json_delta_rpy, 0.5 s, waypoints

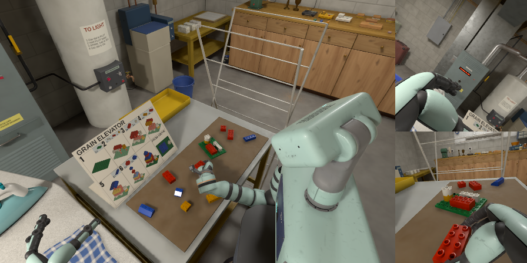R 401 -333 35, 66 -41 -63, -52 -85 1, 40, tips 13 2 105, 12 73 106, 5 37 58. L 508 207 496, 17 -98 -13, -98 -18 3, 81, tips 13 10 103, 18 -89 104, 3 -89 105. Base. Camera 228 335 893, 19 -71 -68, -97 -24 -1

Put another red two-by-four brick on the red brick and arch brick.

{"right": {"position": {"x": -27.3, "y": -63.2, "z": 42.6}, "rotation": {"roll": -0.3, "pitch": -0.3, "yaw": -6.6}, "grip": 0.32, "thumb": {"thumb_x": 0.6, "thumb_y": 13.0, "thumb_z": 0.4}, "index": {"index_x": 1.0, "index_y": -13.9, "index_z": -1.0}, "middle": {"middle_x": 0.0, "middle_y": 0.0, "middle_z": -3.2}}, "left": {"position": {"x": 0.0, "y": 0.3, "z": -0.1}, "rotation": {"roll": -0.2, "pitch": 0.1, "yaw": 0.2}}, "base": {"forward": 0.3, "left": 0.1, "turn_left": 0.0}}
